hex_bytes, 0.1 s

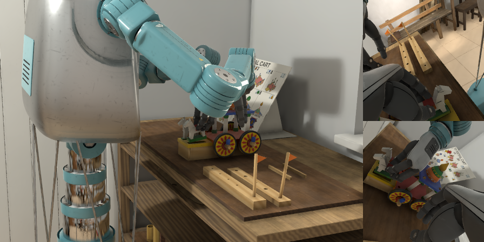R 181 383 1640, 12 99 3, 8 -4 100, 23, tips 15 28 124, 21 66 125, 4 66 125. L 60 424 1748, -30 95 4, -45 -18 88, 11, tips 15 -33 125, 21 -59 126, 4 -60 126. Base. Camera 1307, 0 23 97, 100 -2 0

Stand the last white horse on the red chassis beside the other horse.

800800800800800800C378008008008008008008008008008007FF818800800800FFF800800800800800800800800800800800800
